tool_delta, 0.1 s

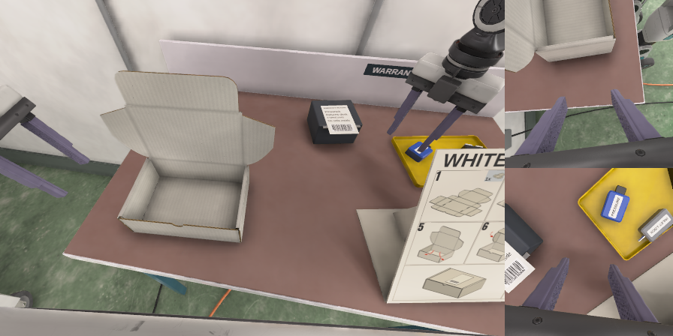R 361 378 372, -1 100 0, 67 0 -74, 63. L -369 375 263, 34 94 -3, -10 0 -99, 70. Head 3 53. Camera 493, 0 80 60, 100 0 0

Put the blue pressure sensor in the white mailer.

R547520513499501510500 L500500500500500500500 E500500
